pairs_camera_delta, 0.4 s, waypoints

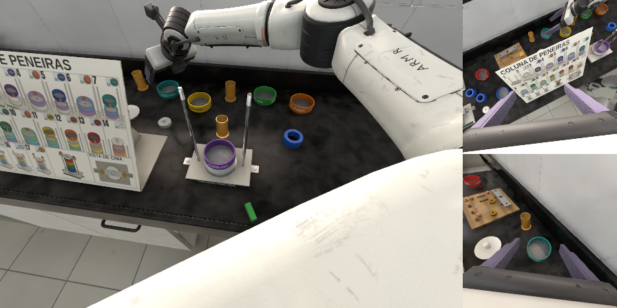R -227 -277 624, -45 -2 89, 77 -52 37, 105. L -527 -137 227, 19 23 95, 89 36 -26, 128. Base. Head -24 54. Camera 1339, 0 -58 -81

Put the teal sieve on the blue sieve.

R: position x=-9 y=+6 z=+33 rotation rx=+1.0 ry=-1.7 rz=-1.3 | L: position x=+0 y=+0 z=+0 | base forward=+0 left=+0 turn_left=+0.0
